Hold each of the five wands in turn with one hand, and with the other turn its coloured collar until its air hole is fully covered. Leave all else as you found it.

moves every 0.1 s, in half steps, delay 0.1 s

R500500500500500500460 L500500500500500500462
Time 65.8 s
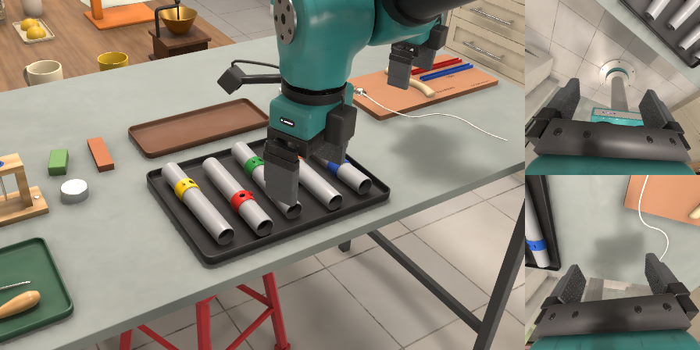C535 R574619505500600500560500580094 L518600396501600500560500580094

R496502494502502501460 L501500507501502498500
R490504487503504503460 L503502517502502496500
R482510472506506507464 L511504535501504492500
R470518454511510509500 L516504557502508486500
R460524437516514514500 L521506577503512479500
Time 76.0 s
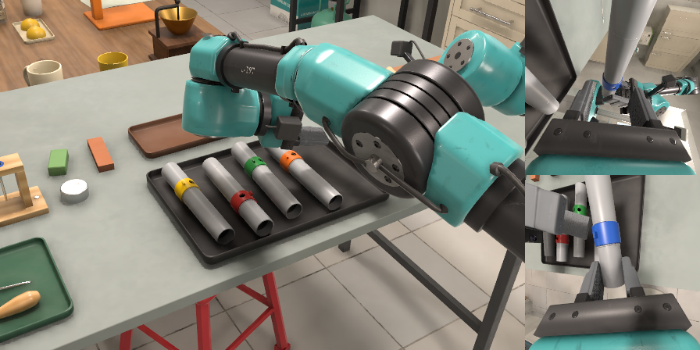C535 R550623455449579534574521564031 L531617461595520525521402498056

R483558519503516473500 L440522502498486504500
R486556516504516476500 L457516503498490504500
R491550511504512482500 L473512501501494503500
R493542506501506487500 L487506501
R497536503
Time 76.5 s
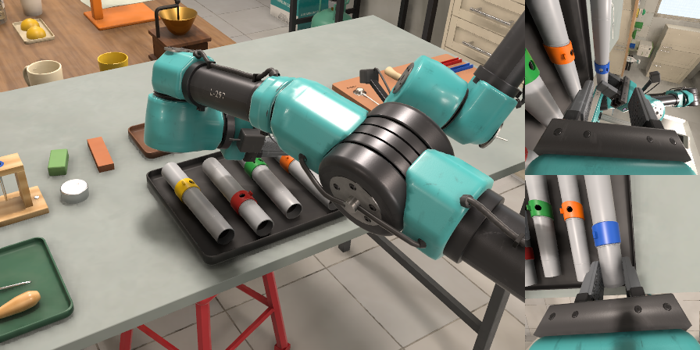C535 R546638459471587541584502554031 L517622462591523534524403501056

R497530501501502498500
R500526500
R500520500
R502516501
R500512500
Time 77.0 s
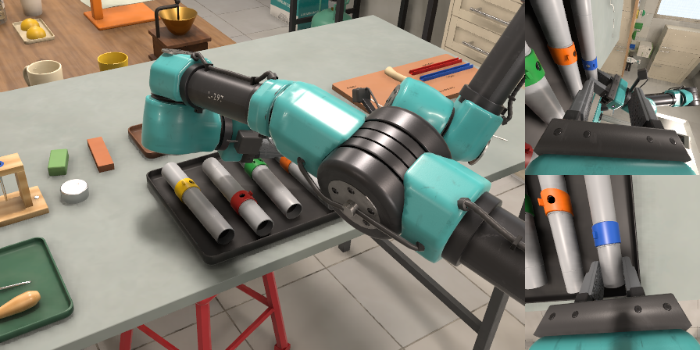C535 R545646460474587541585500553031 L516622462591523534524403501056

R500508500500500500511
R500504500
hold
hold
hold
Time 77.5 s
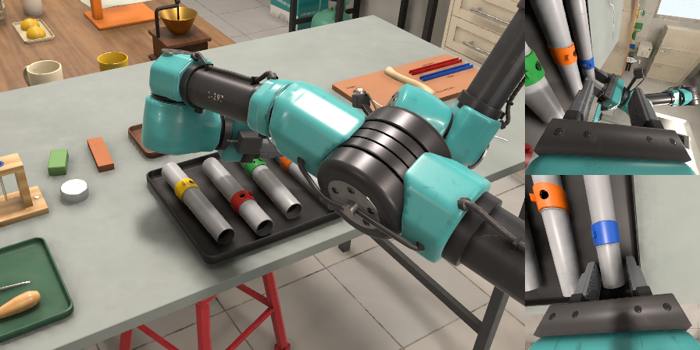C535 R546648460474587541585500553042 L516622462591523534524403501056

hold
R500492500
R500482500
R500468500
R496458498
R488456493
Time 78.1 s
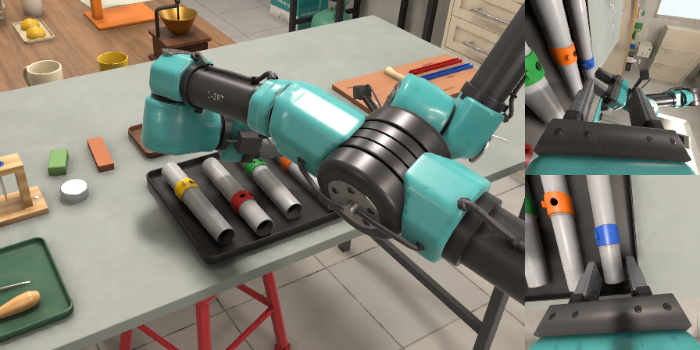C535 R546643460474587541585500553042 L516622462591523534524403501056

R480462487502500501505
R465474480
R454486475504502502500
R453494473
R460498476501500503500
